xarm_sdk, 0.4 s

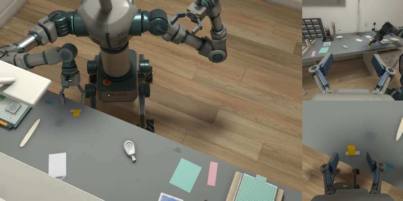R 513 -140 59, 52 1 -86, 1 -100 -1, 72. L 281 326 255, 78 -62 -7, -62 -78 -5, 96. Base. Camera 1370 166 1361, -55 2 -84, 2 100 0
right.set_servo_cartesian([512.6, -139.8, 59.4, -179.6, -31.1, 0.2])
right.set_gripper_position(639)
left.set_servo_cartesian([280.8, 325.9, 255.1, -141.9, -84.9, -76.6])
left.set_gripper_position(850)
base.move(0.0, 0.0, 0.0)

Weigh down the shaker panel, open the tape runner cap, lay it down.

right.set_servo_cartesian([520.6, -140.4, 35.1, -179.7, -31.0, 0.2])
right.set_gripper_position(524)
left.set_servo_cartesian([280.8, 325.8, 255.1, -141.3, -84.9, -77.3])
